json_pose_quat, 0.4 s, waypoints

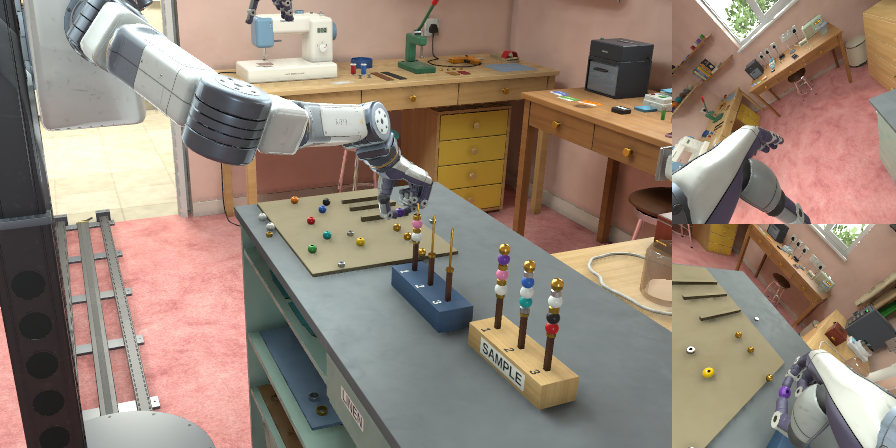R 537 -321 99, 1 0 -100, 96 29 1, 4, tips 18 32 106, 19 60 108, 7 44 64, -10 42 58, -22 41 52. L 500 375 385, 0 0 -100, -96 -29 0, 96, tips 15 12 123, 21 -106 124, 4 -106 125, -13 -107 122, -28 -104 102. Base. Camera -22 -1452 591, 33 87 -37, 93 -36 0
{"right": {"position": [0.537, -0.321, 0.099], "rotation": [0.004, 0.594, 0.804, 0.003], "gripper": 0.004, "thumb": [0.018, 0.032, 0.106], "index": [0.019, 0.060, 0.108], "middle": [0.007, 0.044, 0.064], "ring": [-0.010, 0.042, 0.058], "little": [-0.022, 0.041, 0.052]}, "left": {"position": [0.500, 0.375, 0.385], "rotation": [0.001, 0.802, -0.597, 0.000], "gripper": 0.096, "thumb": [0.015, 0.012, 0.123], "index": [0.021, -0.106, 0.124], "middle": [0.004, -0.106, 0.125], "ring": [-0.013, -0.107, 0.122], "little": [-0.028, -0.104, 0.102]}, "base": [0.000, 0.000, 0.000]}

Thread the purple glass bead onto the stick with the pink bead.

{"right": {"position": [0.527, -0.388, 0.174], "rotation": [0.000, 0.594, 0.805, 0.002], "gripper": 0.000, "thumb": [0.018, 0.035, 0.105], "index": [0.019, 0.056, 0.106], "ring": [-0.010, 0.041, 0.058]}, "left": {"position": [0.499, 0.374, 0.385], "rotation": [0.001, 0.801, -0.598, 0.001]}}
